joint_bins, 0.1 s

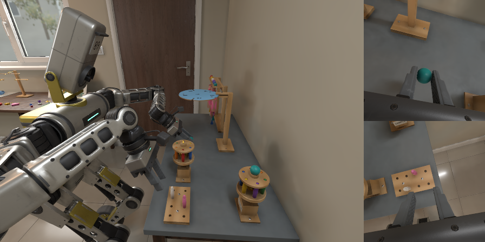R joints 102 61 -83 124 -97 90 64, 427 -222 153, 40 0 -92, 0 -100 0, 34. L joints 86 43 -92 125 -142 85 88, 495 139 83, 74 4 -67, 6 -100 0, 26. Torso joints 237. Base. Camera 527 -586 513, -9 90 -42, 100 9 -1

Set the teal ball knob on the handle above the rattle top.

127 128 127 129 127 127 128 78 133 119 133 130 136 134 128 0 130 128 128 128
